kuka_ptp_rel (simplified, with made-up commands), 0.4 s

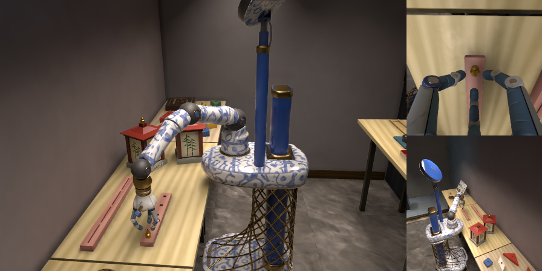R joints -53 63 9 56 -10 61 92, 390 522 82, 0 0 -100, 87 -49 0, 38, tips 0 -27 147, 23 13 147, -24 13 147. Torso joints 579. Base. Camera 13 1588 920, 12 -91 -39, -99 -12 -3

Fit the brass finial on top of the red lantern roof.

PTP_REL {A1 0.06, A2 2.56, A3 -0.39, A4 -1.03, A5 0.04, A6 -1.57, A7 0.11}
GRIP(38.3)
